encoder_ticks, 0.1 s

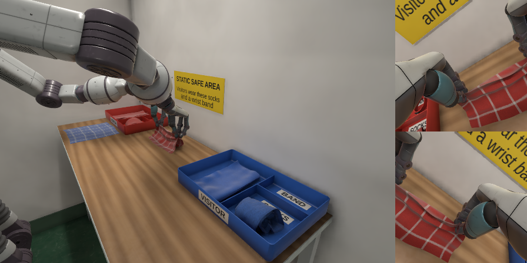R joints 84 34 -106 85 43 -47 70, 780 -110 79, 0 0 -100, 99 11 0, 0, tips 22 47 154, 31 62 155, 6 59 154. L joints 47 23 -47 86 18 -73 44, 773 83 82, 0 0 -100, -100 -2 0, 0, tips 20 -47 154, 30 -62 155, 5 -60 154. Torso joints 570. Base. Camera 262 -967 477, 56 75 -36, 80 -59 1
2999,2438,847,3020,2534,1515,2842,0,22,47,154,31,62,155,6,59,154,2577,2309,1509,3032,2254,1222,2549,0,20,-47,154,30,-62,155,5,-60,154,570,0,0,2048

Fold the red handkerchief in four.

3015,2443,855,3035,2558,1490,2834,0,25,83,139,28,40,145,7,50,148,2590,2315,1512,3047,2269,1206,2538,0,26,-83,138,28,-39,144,7,-50,148,570,0,0,2048
